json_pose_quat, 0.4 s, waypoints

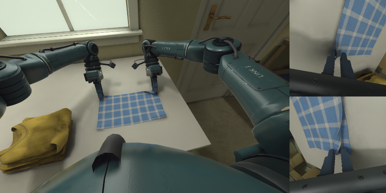R 483 -165 824, -59 0 -80, 80 0 -59, 16. L 511 104 825, -51 0 -86, -86 0 51, 14. Base. Head -14 49. Camera 105 -19 1228, 64 -16 -75, -24 -97 0
{"right": {"position": [0.483, -0.165, 0.824], "rotation": [0.222, -0.672, -0.671, 0.221], "gripper": 0.016}, "left": {"position": [0.511, 0.104, 0.825], "rotation": [0.185, 0.681, -0.684, -0.185], "gripper": 0.014}, "base": [0.000, 0.000, 0.000], "head": [-0.239, 0.847]}

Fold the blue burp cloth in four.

{"right": {"position": [0.495, -0.164, 0.820], "rotation": [0.095, -0.700, -0.701, 0.093]}, "left": {"position": [0.522, 0.103, 0.824], "rotation": [0.115, 0.696, -0.699, -0.117]}, "head": [-0.241, 0.847]}
